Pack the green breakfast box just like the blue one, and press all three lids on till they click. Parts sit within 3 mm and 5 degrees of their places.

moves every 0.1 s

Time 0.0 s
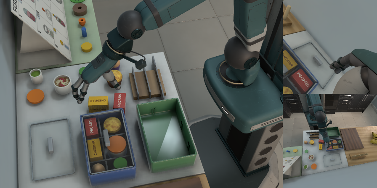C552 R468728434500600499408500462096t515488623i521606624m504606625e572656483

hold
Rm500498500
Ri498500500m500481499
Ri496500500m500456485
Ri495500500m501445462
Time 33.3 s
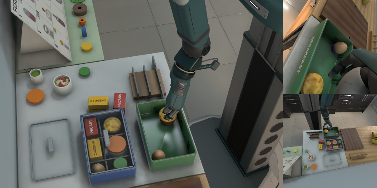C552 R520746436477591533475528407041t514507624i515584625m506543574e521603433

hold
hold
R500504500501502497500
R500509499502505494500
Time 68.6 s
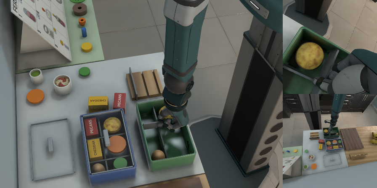C552 R513754422438578501578562494000t537545621i521543619m506538569e527607425

R499505502
R498506502
R498507502i501504502
Ri501505503
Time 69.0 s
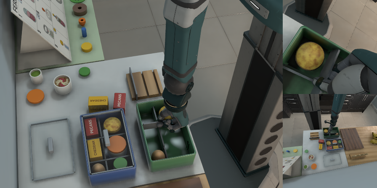C552 R513755422438578501578562494000t537545621i520541618m506538569e527608425

hold
Rt496503500i501504503
Ri501504502
hold
R498502501
R499500502
R499500502
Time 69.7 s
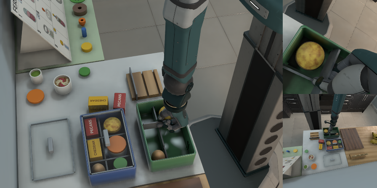C552 R513756422438578501578562494000t538545622i521542619m506538569e527608425

hold
hold
Rt508502498i501502501
hold
Rt507502498
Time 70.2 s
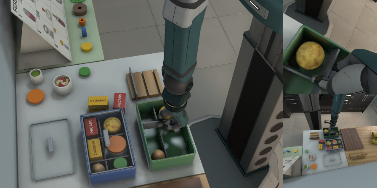C552 R513756422438579502578562494000t544546620i521543619m506538569e527608425

Rt507502497i500502501
Rt507501497
Rt503501499
hold
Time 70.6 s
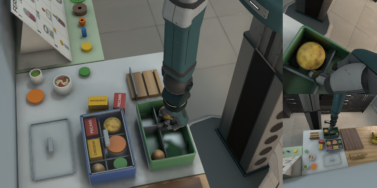C552 R513756422438579502578562494000t551548617i521545620m506538569e527609425

Rt498500501
hold
hold
R500492499
R500485499
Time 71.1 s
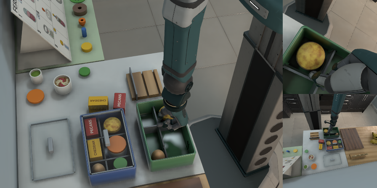C552 R513754422438579502578562494000t549548618i521545620m506538569e527607425

R500482500
R500483500
R500489500
hold
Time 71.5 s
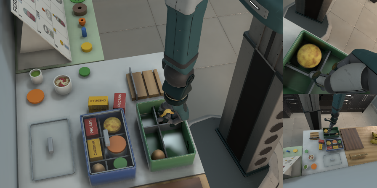C552 R513748422438578501578562494000t549548618i521545620m506538569e528601426

hold
hold
R495496508499507501500
R491493518498516501500
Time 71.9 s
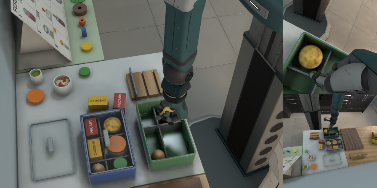C552 R511746425438578506577562487000t549548618i521545620m506538569e528600427

R487494526498522501500
R483497530497527501500
R482499531497529502500
R483499532497529502500
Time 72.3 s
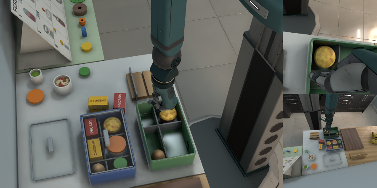C552 R504745438443578527564563455000t549548618i521545620m506538569e520598436

R483499532497529502500
R482499532496529502500
R482499532496529502500
R482499532497528502500
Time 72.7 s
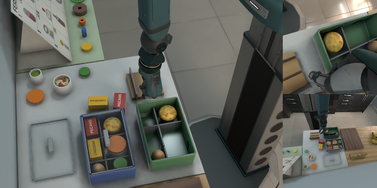C552 R498745453457578545536561429000t549548618i521545620m506538569e512598449

R481498532496528502500
R481498532496529502500
R482500533496529502500
R483504531496527502500
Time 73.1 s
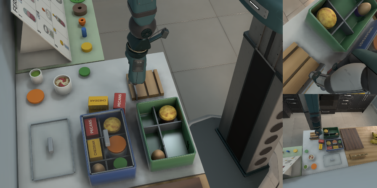C552 R490745467477580555499557418000t549548618i521545620m506538569e506597462

R488513522497518501500
R493519512499509501500
R497514505500504501500
R500505502
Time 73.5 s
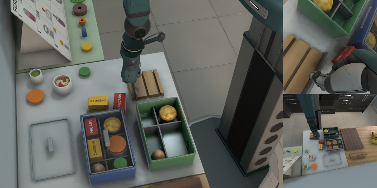C552 R488751472485581556487555417000t549548618i521545620m506538569e503603468

hold
hold
R499508500
R498516500500500500500
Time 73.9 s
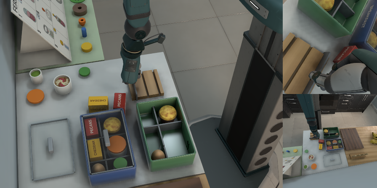C552 R488753472484581556487555417000t549548618i521545620m506538569e502605468

R498517500
R500514500
R503510499
R503506499
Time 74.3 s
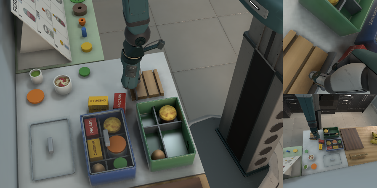C552 R488759472484581556487555417000t549548618i521545620m506538569e501611468

R502503500
hold
hold
hold
Rt493500502
